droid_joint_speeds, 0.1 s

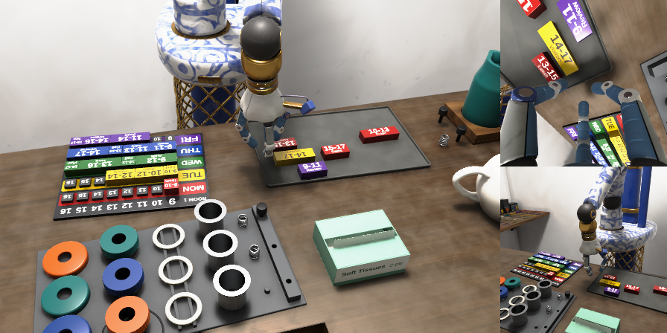R joints -44 42 -32 102 34 49 40, 485 180 75, -7 5 -100, 70 -71 -9, 38, tips 0 -36 146, 19 11 147, -20 11 147. Torso joints 495. Base. Camera 1272 171 706, -75 -2 -66, -4 100 1

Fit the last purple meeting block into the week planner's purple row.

[0.00, 0.23, 0.40, -0.61, -0.48, 0.20, -0.95, 0.73, 0.000, 0.000, 0.000, 0.000, 0.000, 0.000, 0.000, 0.000, 0.000, 0.000, 0.000, 0.000, 0.00]
